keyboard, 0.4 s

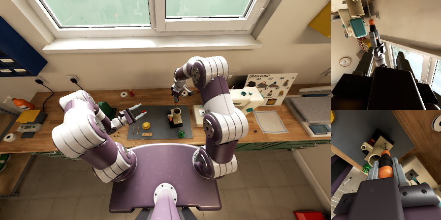R 84 636 479, -1 100 2, 51 -1 86, 30. L -153 626 381, 79 7 61, -56 -35 75, 54. Base. Camera 889, 0 86 52, 100 0 0

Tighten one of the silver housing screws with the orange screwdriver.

R> a3 f1 s3 e51 j1 x30
